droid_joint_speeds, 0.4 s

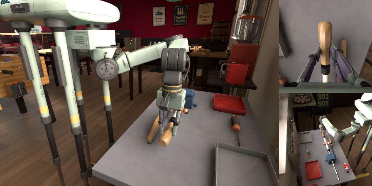R joints -39 106 85 121 74 86 8, 596 -165 852, 0 0 -100, -100 2 0, 27. Torso joints 592. Base. Camera 700 -639 1177, -39 85 -36, 91 41 -1

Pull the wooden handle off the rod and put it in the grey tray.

[0.35, 0.02, 0.07, -0.21, 0.00, -0.01, -0.13, 1.00, 0.000, 0.000, 0.000, 0.000]
